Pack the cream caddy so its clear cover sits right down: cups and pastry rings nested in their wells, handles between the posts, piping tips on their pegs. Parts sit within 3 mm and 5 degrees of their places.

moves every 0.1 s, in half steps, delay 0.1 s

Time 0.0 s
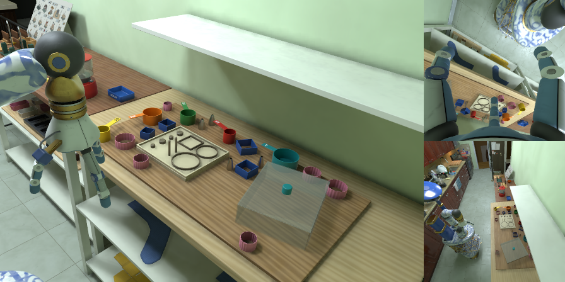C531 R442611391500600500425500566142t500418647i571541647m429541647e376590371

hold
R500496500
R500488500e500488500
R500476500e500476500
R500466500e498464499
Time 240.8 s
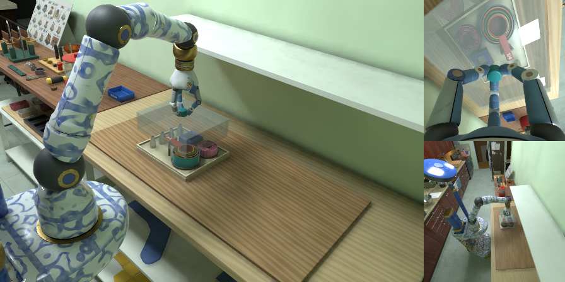C531 R484634519500600500401500514021t500482645i516509646m483509645e447552449

hold
R502500501
R505504503501500498500
R505506503
R502506501
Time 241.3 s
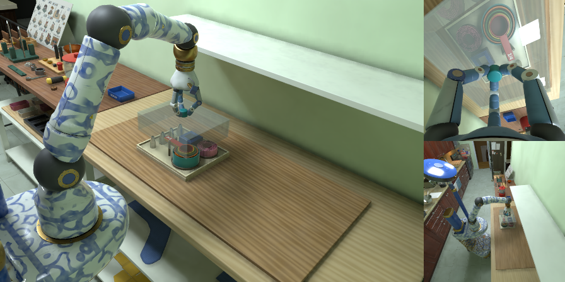C531 R485635519500600501401500514021t500482645i516509646m483509645e448552450

R500508500
R498510499
R498516499
R500520500
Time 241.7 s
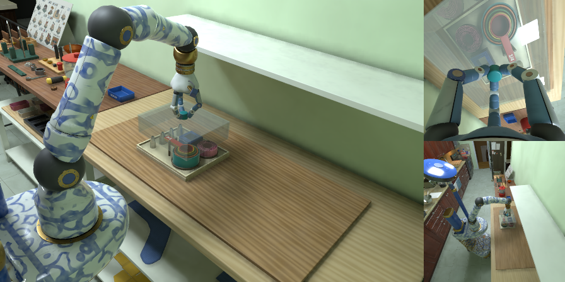C531 R485638519500600501401500514021t500482645i516509646m483509645e448553450

R500526500
R500528500
R500526500501500503500
R503524499500500504500e507508511
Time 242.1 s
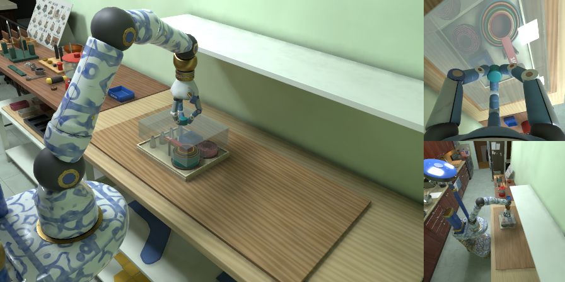C531 R485644520500600501401500514021t500482645i516509646m483509645e450554452

R503522499499500509500
R503518499499500509500
R503512499
R503508499
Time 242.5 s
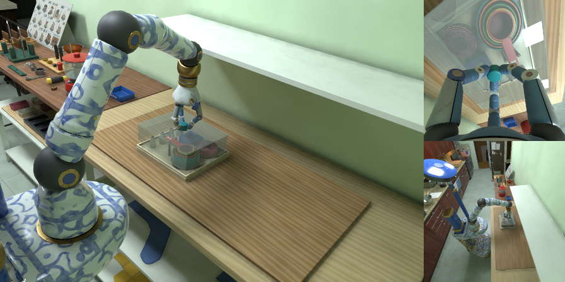C531 R485649520494600500401495514021t500482645i516509646m483509645e452556454

R506504499
R510500499
R507498500
R500500500501500498500
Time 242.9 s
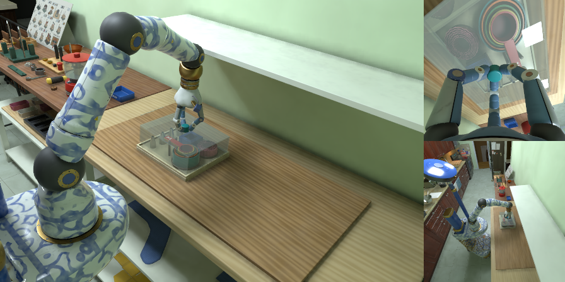C531 R487650520495600500401495514021t500482645i516509646m483509645e453556454

R497502501500500496500
R496502500499500494500
R496502500500500496500
R497502498500500496500
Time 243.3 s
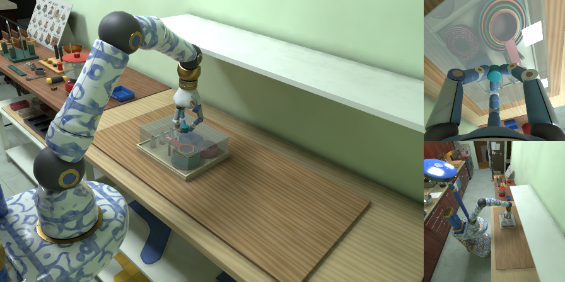C531 R486651520498600500401498514021t500482645i516509646m483509645e452556454

R497502498500500496500
R496504500500500496500i477485484m523487486
R494504499
R494502499
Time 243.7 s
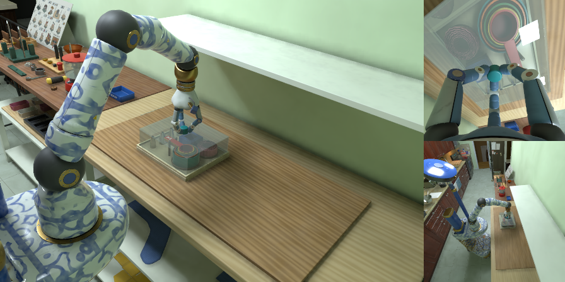C531 R485652519500600500401500514021t500482645i516509646m483509645e451555454

R497500501
hold
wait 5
R500500500t500509496i487492493m512493494
R500502500t500501500i499500500m501500500
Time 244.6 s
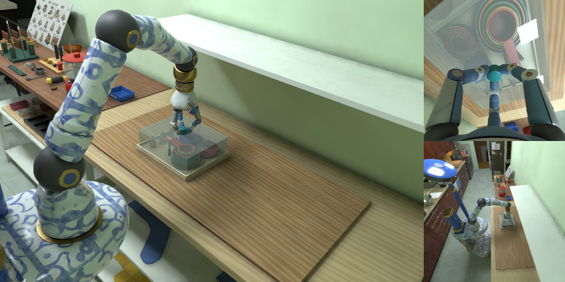C531 R485652520500600500401500514021t500482645i516509646m483509645e451555454

Rt500499500i501500500m499500500
Rt500499500i501501500m499501500
Rt500498499i501501499m499501499
R501498498t500498499i502501499m498501499
R499488497t500491500i509505500m492505500
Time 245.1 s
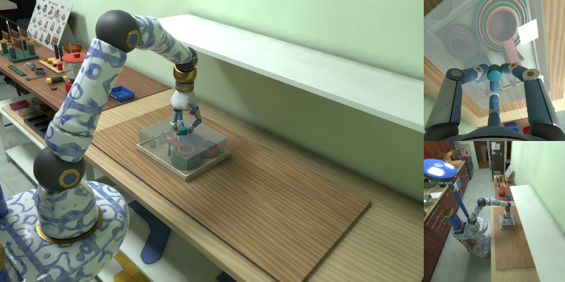C531 R485652520500600500401500514026t500479645i519510646m481510645e451555454

R498474499t500485501i513508501m487508501
R495464497t500486501i512507501m488507501
R490460489501500498500
R474460470505500496500
